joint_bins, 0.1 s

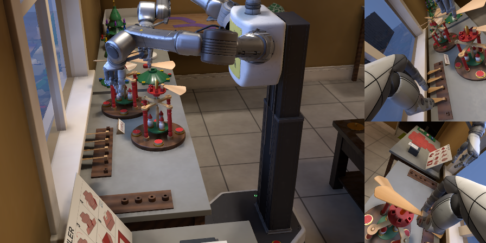R joints 102 68 -90 135 99 -38 8, 487 -61 356, -1 -2 -100, 19 98 -2, 2, tips 17 38 134, 17 63 135, 7 49 68, -11 47 60. L joints 94 80 -84 108 124 -52 -30, 615 259 372, 0 0 -100, -34 94 0, 9, tips 15 -32 135, 16 -68 135, 7 -47 80, -11 -43 71. Torso joints 774. Base. Camera 543 1747 1015, -9 -88 -47, -99 12 -2

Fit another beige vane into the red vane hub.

128 126 130 127 140 127 109 0 128 128 128 128 128 128 128 128 128 128 128 128 128 128 128 128 128 128 128 24 128 128 128 128 128 128 128 128 128 128 128 128 128 128 128 128
